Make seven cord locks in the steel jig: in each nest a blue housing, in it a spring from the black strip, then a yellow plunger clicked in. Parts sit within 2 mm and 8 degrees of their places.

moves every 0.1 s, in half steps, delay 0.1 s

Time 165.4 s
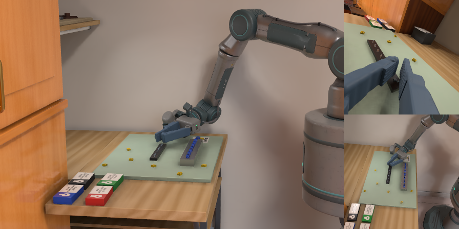C513 R481627729428523435432495573008e561529738

R501498497499504498500
hold
hold
R501502497
R501508497
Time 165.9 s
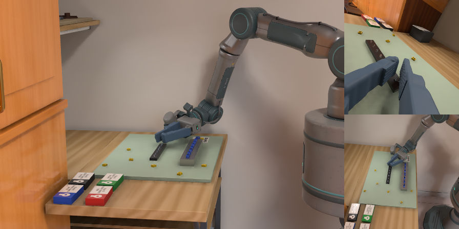C513 R481627729427524436433496574008e561529738

R503510497
R503506497
hold
R502500495
R502498495500500500503
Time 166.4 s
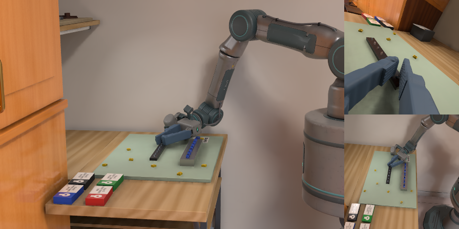C513 R481629729427524436433496574008e561530738

R501498496500500500503
R499498498500500500503
R501500497500500500496
R501500497
hold
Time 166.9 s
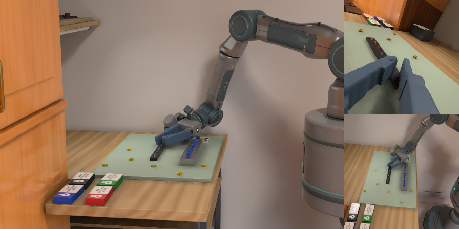C513 R481629729427523436433496574011e561531738

R501500497
hold
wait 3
R501498497
hold
R500498500
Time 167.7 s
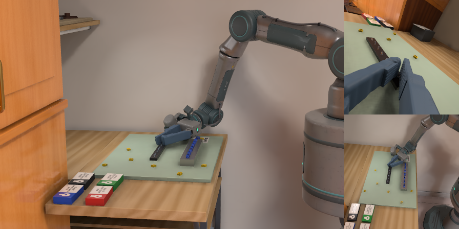C513 R481629729427523436433496574004e561531738

R500500500
hold
hold
R501500497
R501502497
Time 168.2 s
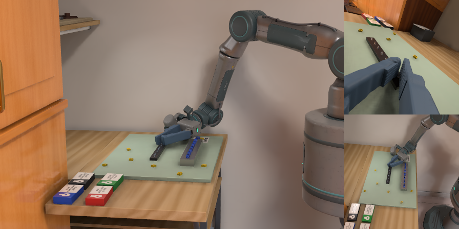C513 R481629729427523436433496574004e561531738

hold
hold
R501502497500500500495
hold
hold
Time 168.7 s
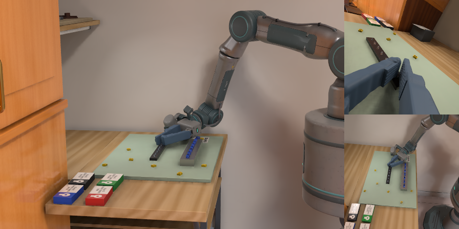C513 R481629729427523436433496574003e561531738

hold
hold
hold
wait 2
R500500500
hold
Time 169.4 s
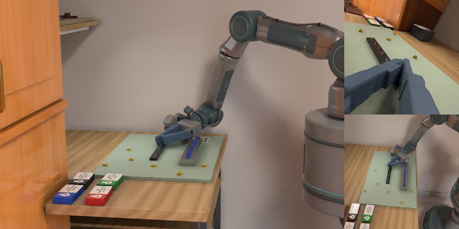C513 R481629729427523435433496574000e561531738

hold
R500498500
hold
hold
R501496497
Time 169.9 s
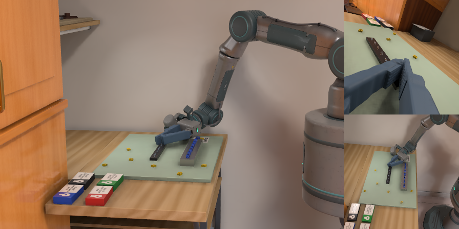C513 R481629729427523435433496574000e561531738

hold
hold
R501494497
R501492497
R501492497
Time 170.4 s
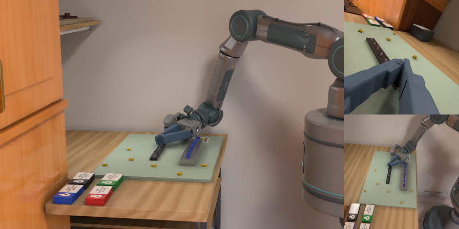C513 R481629729427523436433496574000e561531738

hold
hold
hold
R499496498501500502510
R499492498501500502509
R499490498500498500500
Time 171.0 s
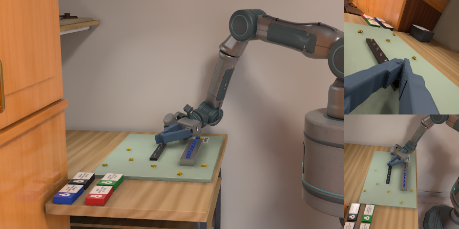C513 R481628729427523436433495574006e561530738

R502488495503486501500
R504490494504474505500
R504496494504476505500
R504500494501484502500
R505498496501492502500
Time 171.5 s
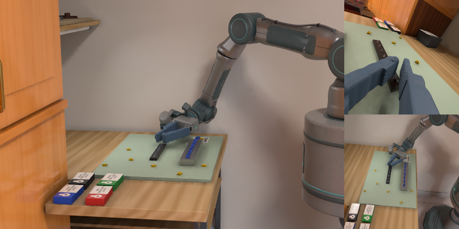C513 R481627728437523426423492563008e561533739

R503498497
hold
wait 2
R499502498
R499508498
R501508497
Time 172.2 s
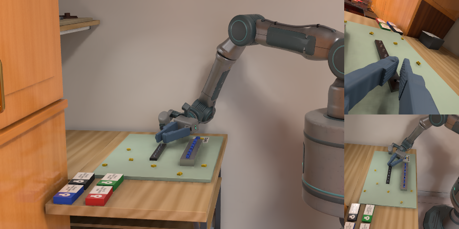C513 R482627728438522425422492562008e561535739

R501504497
R501500497
R503500497
R503498497500500500503
R501498497500500500503
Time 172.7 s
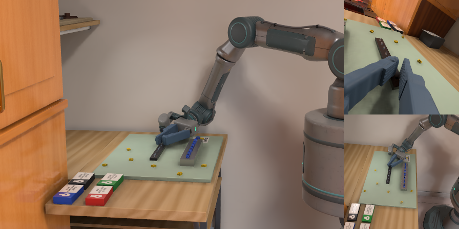C513 R482629728438522425422492562008e560536739

R501498497500498500503
R501500497500498500497
R501500497500500500500
R501500497
hold
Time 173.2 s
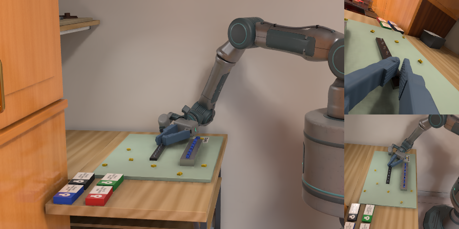C513 R482629728439522424421492561006e560537739

hold
R499498498
R499496498
hold
R501500497
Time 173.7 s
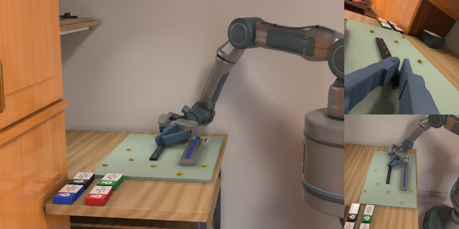C513 R482629728439522424421492561006e560537739

hold
hold
hold
R501500497500500500494
hold
hold
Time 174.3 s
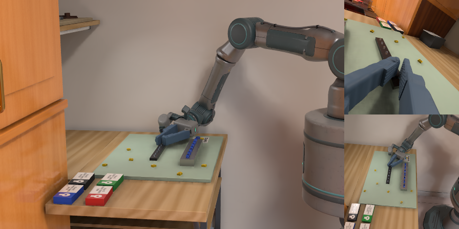C513 R482629728439522424421492561006e560537739

hold
hold
hold
R501498497
hold
R501496497
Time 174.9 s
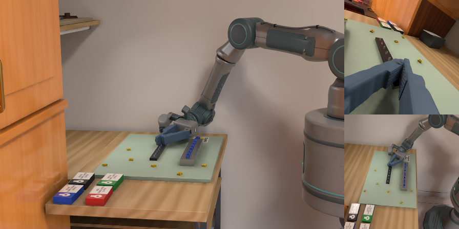C513 R482629728439522424421492561000e560537739

hold
hold
R501496497
R501494497
hold
hold
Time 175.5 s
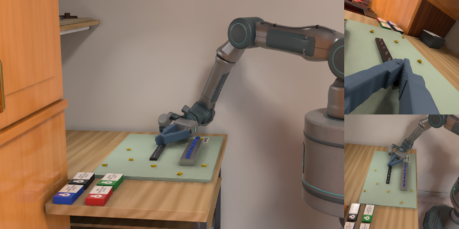C513 R482629728439522424421492561000e560537739

R499494498
R499490498502500499510
R499488498502500499509
R501486497500502500500
R500490500499512498500
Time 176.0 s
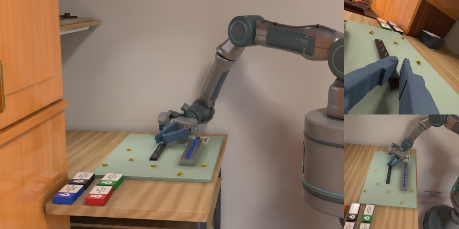C513 R481627728438522425422492562008e560535739

R500492500499522496500
R498496501499530496500
R499498503498530494500
R501502502498524494500
R500502500499514496500
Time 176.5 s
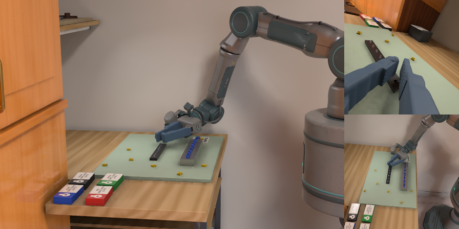C513 R481627729425524439436496577008e562528738

R499500498499506498500
R499498498500502500500
hold
hold
R501488491501488502500
R502482482501476504500
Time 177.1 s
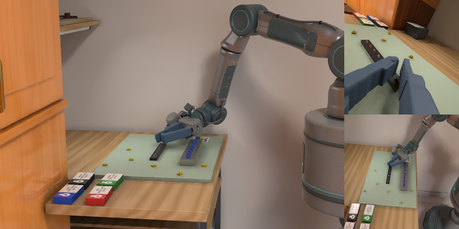C513 R481627729422524442439497579008e562526737

R501484474504464505500
R502492470505458507500
R502500471503458508500
R505504477502466506500
R505506483501476504500
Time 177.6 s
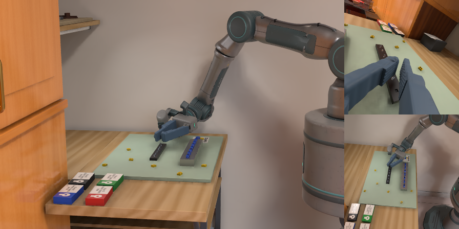C513 R481625723445523420417491555008e558535736

R504506488501486502500
hold
R501500496500498500500
hold
hold
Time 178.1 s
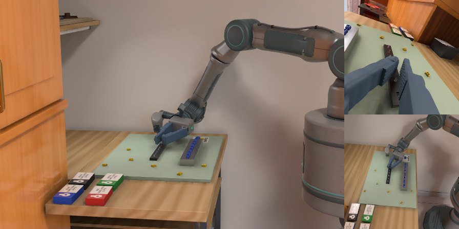C513 R481627721453522415412490547008e557539736

R502502499
R502508499
R502508499
R501506497
R503502497
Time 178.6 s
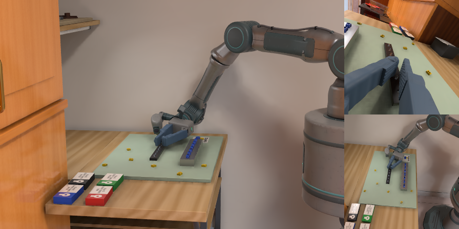C513 R481628722453522415412490547008e557540736

hold
R503498497
R503498497500500500503
R501498497500500500503
R501498497501500502503
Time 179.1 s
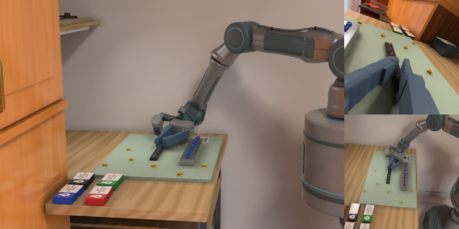C513 R482629721452522415412490547008e557540736

R501500497501500502497
R501502497
hold
hold
hold
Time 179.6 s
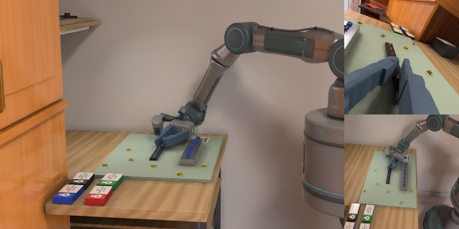C513 R482629721452522415412490547005e557541736

hold
hold
hold
R499498498
R499496498
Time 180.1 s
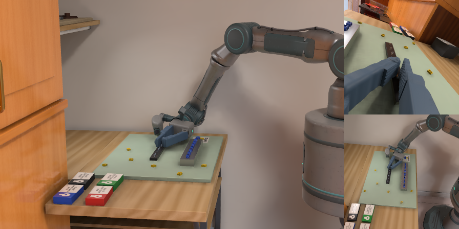C513 R482629721452522415412490547006e557541736

R499498496
R501500496
R501500497
hold
hold
